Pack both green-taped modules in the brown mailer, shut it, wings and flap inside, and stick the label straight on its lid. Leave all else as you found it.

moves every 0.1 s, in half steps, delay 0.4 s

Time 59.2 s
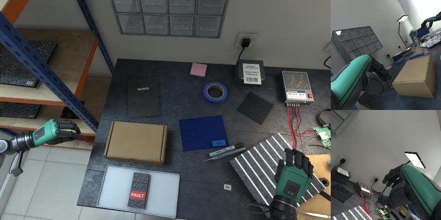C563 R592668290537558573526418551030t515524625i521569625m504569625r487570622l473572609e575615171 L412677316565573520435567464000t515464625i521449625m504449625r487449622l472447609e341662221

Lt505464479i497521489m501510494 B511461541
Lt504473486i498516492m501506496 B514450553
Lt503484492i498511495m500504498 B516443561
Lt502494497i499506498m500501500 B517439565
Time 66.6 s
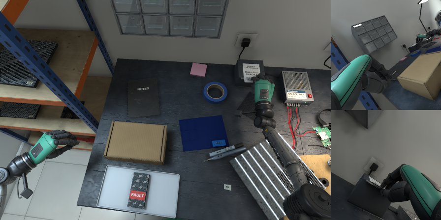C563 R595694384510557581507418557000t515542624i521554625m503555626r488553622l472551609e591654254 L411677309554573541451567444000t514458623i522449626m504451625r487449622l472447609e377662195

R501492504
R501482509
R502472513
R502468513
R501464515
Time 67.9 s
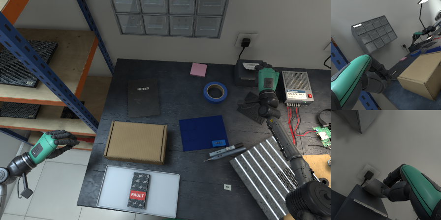C563 R596680390510558581507418557000t516544624i521554625m504554626r488549620l473550609e592650256 L411677309554573541451567444000t514458623i522449626m504451625r487449622l472447609e377662195

R436454459e543464468
R410478442e539470467
R397492437
R389500434
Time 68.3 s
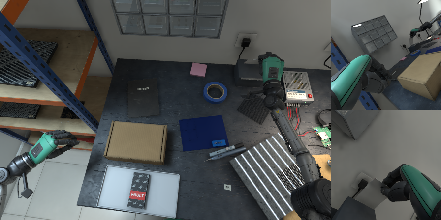C563 R596666392510558581507418557000t516544624i522554625m504553626r488549620l473550609e596644255 L411677309554573541451567444000t514458623i522449626m504451625r487449622l472447609e377662195

R387502434
R387500434
R387500436
R387500436e488514511
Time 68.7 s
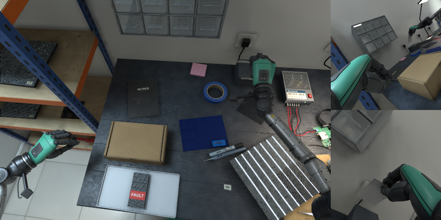C563 R577662380510557581507418557000t516544624i522554625m504553626r488549620l473550609e602639249 L411677309554573541451567444000t514458623i522449626m504451625r487449622l472447609e377662195

R389498436e482518515
R389496436e475526519
R387498436e467534522
R387500436e459540528 Lt501498500i499503499
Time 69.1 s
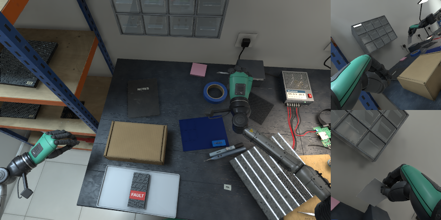C563 R555662367510558581507418557000t516544624i522554625m504553626r488549620l473550609e602641249 L411677309554573541451567444000t514458623i522449626m504451625r487449622l472447609e377662195

R389498436502498501500e450544529
R389498436e443546529
R389498436t500510496m501494497r500501501e433546530
R389498436t499508497i499492497e424548531
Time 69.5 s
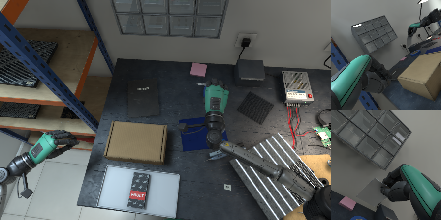C563 R532662354510558581507418557000t516544624i522554625m504553626r488549620l473550609e595648254 L411677309554573541451567444000t514458623i522449626m504451625r487449622l472447609e377662195

R389498436t499507497i499493497e416546528 Li500503499
R389498436e409542526
R389496436m500495497r500499500e402538521
R391498437t500509497e397534517 Lt500498499
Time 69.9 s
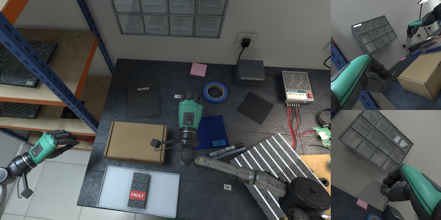C563 R509662341509557582506418557000t516543624i522554625m504553626r488549621l473550609e582657260 L411677309554573541451567444000t514458623i521449626m504451625r487449622l472447609e377662195

R391500437e394528512
R396504439t500511496i499492497m500494497r500499500e397522505
R407512445t500513495e406518495
R438526464i499491496r500499499e442516491
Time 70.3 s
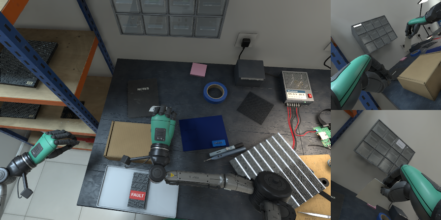C563 R486662329509557582506418557000t516543624i521554625m504553625r488549621l473550609e563665264 L411677309554573541451567444000t514458623i522449626m504451625r487449622l472447609e377662195

R474536485r500499499e476512490
R497528497i499490496
R502510501497498501500t500508498i499493498m501495498r500501501
hold
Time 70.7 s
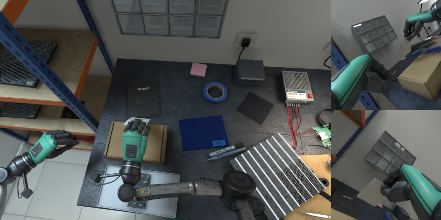C563 R466663317509557582506418556000t515543624i521554625m504553625r488548621l473550609e544669264 L411677309554573541451567444000t514458623i522449626m504451625r487449622l472447609e377662195

hold
Rt500508497r500499500
R500510500
R501528503501498498500
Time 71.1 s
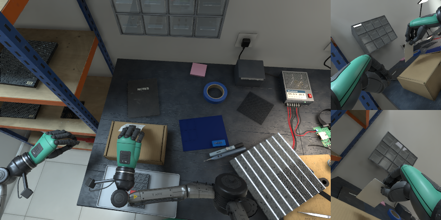C563 R465668316509558581506418557000t515543624i521554625m504553626r488548621l473550609e544670263 L411677309554573541451567444000t514458623i522449626m504451625r487449622l472447609e377662195

R501542503
R501544503501498498500
R499540496 L513500506500502500500
R498532487 L532504517499508502500
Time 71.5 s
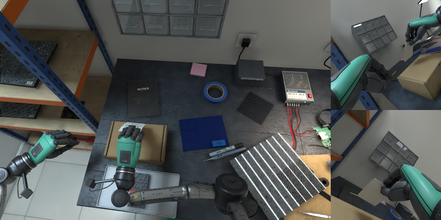C563 R465669316509558581506418557000t515543624i521554625m504553626r488548621l473550609e545671263 L411677309554573541451567444000t514458623i522449626m504451625r487449622l472447609e377662195

R496528480 L559508531497516503500
R497528478496500501500 L586510546496522505500
R499528478491500501500e498506493 L605514557496524505500
R500530481489500501500 L615516561496526505500
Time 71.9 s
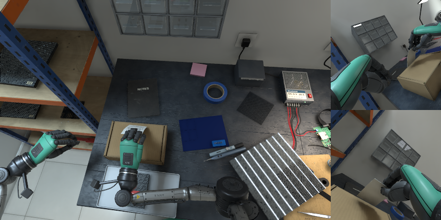C563 R465677316508557582504418557000t515543624i521554625m504553626r488548621l473550609e545673260 L413678310555573540451567445000t514458623i522449626m504451625r487449622l472447609e378663198

R499532485489500501500 L611518553496522505500
R498532489487500502500 L601522537496516505500e546500564
R498528493487500502500 L591526519e536506536
R500524494487500502500 L584530508e530514517
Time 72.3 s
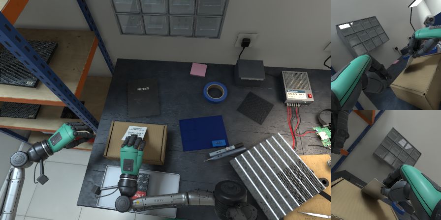C563 R464683312508560579505420560000t515543624i521554625m504553626r488548621l473550609e545675259 L431680319558576529440564452000t514458623i522449626m504451625r487449622l472447609e387665215

R501516496491500501500 L578532501500500500500
R501508498 L567538496
R500500500498500499500 L550538496
R500498500 L528536497
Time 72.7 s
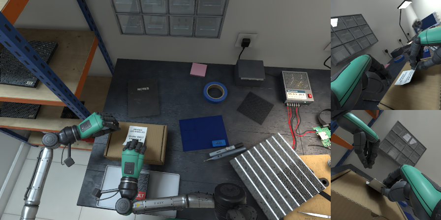C563 R464690310507567574505426567000t515543624i521554625m504553626r488548621l473550609e545676256 L451685325558578522434561456000t514458623i522449626m504451625r487449622l472447609e396666225

L510532497
L503528499
L501520498
L501518498500500500500t502486494i498511496m500505497
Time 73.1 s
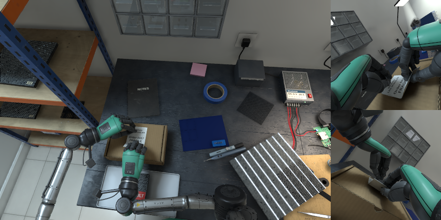C563 R464692309507570572506428569000t515543624i521554625m504553626r488548621l473550609e545677256 L464693325558578521434561457000t514458623i522449626m504451625r487449622l472447609e401669225

Lt501492497i499510497m500505498r500504500l500504500
Lt501498500i499507498m501504499
Lm501504499
Lr501502499
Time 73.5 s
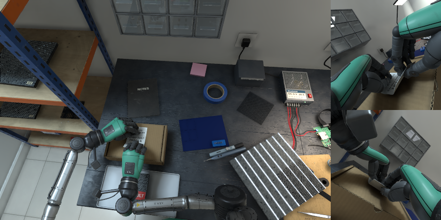C563 R464692309507569572506428569000t515543624i521554625m504553626r488548621l473550609e545677256 L464696325559578522434562457000t515455622i522448626m504449626r487449622l472447609e402671225

Lr501502499
R499500502
R499502504
hold
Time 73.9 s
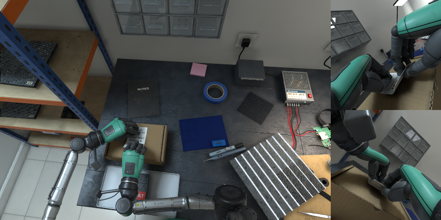C563 R464692309507569572506428569000t515542624i521554625m504553626r488548621l473550609e545677256 L464696324559577523435562457000t514455622i522449626m504450626r487452622l472451609e402671225

R499500502
hold
hold
R499500504t500506498i500495498m500496498 L500514500
R501498504t500502499i500498499m500499499 L500512500
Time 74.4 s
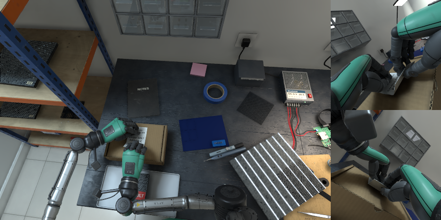C563 R464692309507569572506428569000t515542624i521554625m504553626r488548621l473550609e545677256 L464696324559577523435562457000t514455622i522449626m504450626r487452622l472451609e402671225

R500496506t500499500i500501500m500501500r500501500l500501500
R501496504t500499500i500502500m500502500r500502500l500502500
R498494495t500498500i500502500m500502500r500503500l500503500
R498492482t500497500i500503500m500503500r500503500l500503500
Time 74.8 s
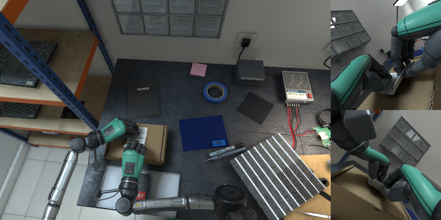C563 R464692309507569572506428569000t515542624i521554625m504553626r488548621l473550609e545677256 L464696325559577523435562457000t514455623i522449626m504450626r487452622l472451609e402671225

R496492469t500493500i500506500m500506500r500507500l500506500
R495488458t500488500i500510500m500510500r500513500l499510500e495514484
R500474456t500490500i500508500r500510500l498512500e498524470
R514458458r500510501l500508500e508530458 L500510500
